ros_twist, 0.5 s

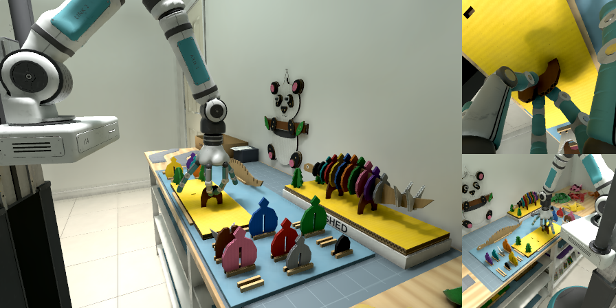R 467 90 79, -4 -1 -100, 32 -95 0, 13, tips 0 -15 146, 98 -32 140, 8 11 146, -9 12 147, -98 -32 140. Base. Camera 434 -670 371, 12 97 -22, 99 -13 -1

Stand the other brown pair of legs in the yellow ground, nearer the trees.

twist: {linear: {x: 0.005, y: -0.054, z: 0.093}, angular: {x: 0.00, y: 0.00, z: 0.00}}
gripper: {position: 0.014}
thumb: {thumb_x: 0.000, thumb_y: 0.000, thumb_z: 0.002}
index: {index_x: 0.014, index_y: -0.004, index_z: -0.012}
middle: {middle_x: 0.001, middle_y: 0.002, middle_z: 0.000}
ring: {ring_x: 0.000, ring_y: 0.000, ring_z: 0.000}
little: {little_x: -0.020, little_y: -0.008, little_z: -0.015}
cmd_vel: {linear: {x: 0.000, y: 0.000}, angular: {z: 0.000}}
